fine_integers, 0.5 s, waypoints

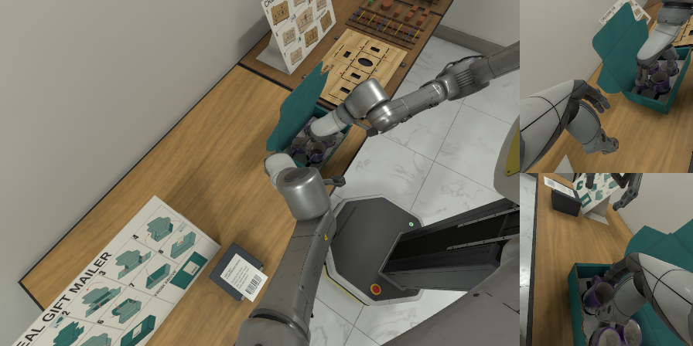R 455 42 823, -1 -1 -100, 65 76 -2, 47, tips 13 19 134, 26 83 135, 7 82 135, -11 47 60. L 460 247 928, 0 -1 -100, -87 50 0, 61, tips 12 -12 134, 25 -89 135, 7 -89 135, -11 -43 71. Base. Camera 332 471 1548, 28 -30 -91, -79 -62 -4
45458,4203,82295,-10939,-29346,267,4733,1336,1876,13395,2594,8283,13533,693,8175,13525,-1116,4699,6019,45984,24748,92810,15752,-27169,91,6055,1235,-1248,13388,2525,-8899,13530,653,-8946,13549,-1073,-4347,7100,0,0,0

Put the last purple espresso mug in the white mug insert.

45515,4233,79503,-10971,-29325,313,3255,1547,4852,12616,2370,6693,13275,649,6685,13139,-1115,4705,6021,45996,24777,92798,15681,-27309,67,6028,1203,-1208,13385,2527,-8971,13526,654,-8991,13547,-1076,-4407,7079,43,-82,7
